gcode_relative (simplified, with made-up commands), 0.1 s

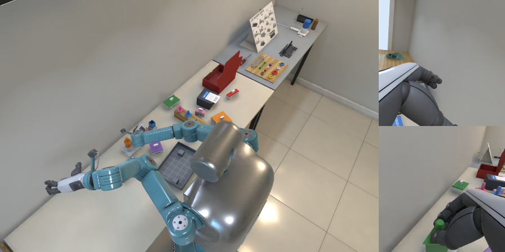R 670 -95 140, 59 5 -81, 13 -99 3, 8, tips 14 36 124, 21 58 125, 5 59 125. L 477 379 544, 84 -14 -53, -17 -99 0, 96, tips 15 12 123, 21 -106 124, 4 -106 125. Base. Camera -112 453 1381, 35 -50 -79, -79 -61 3

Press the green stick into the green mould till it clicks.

T1 G91 G1 X-0.3 Y0.9 Z-5.6 A0.1 B0.0 C-0.4 S0.0
